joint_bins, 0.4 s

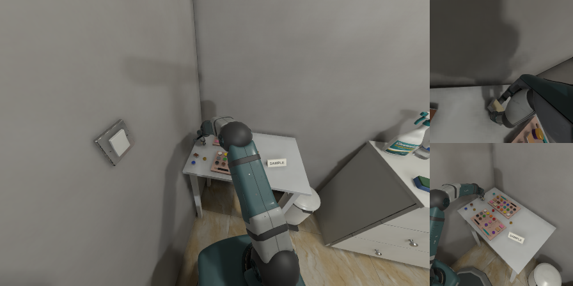R joints -10 50 76 17 -10, 754 129 17, 3 -10 -99, 95 30 0, 10, tips 15 29 124, 15 63 125, 7 44 70. Torso joints 529. Base. Camera 22 160 687, 72 -11 -68, -15 -99 0

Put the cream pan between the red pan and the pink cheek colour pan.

130 116 136 132 128 0 128 128 127 128 128 128 128 128 126 128 128 128 128
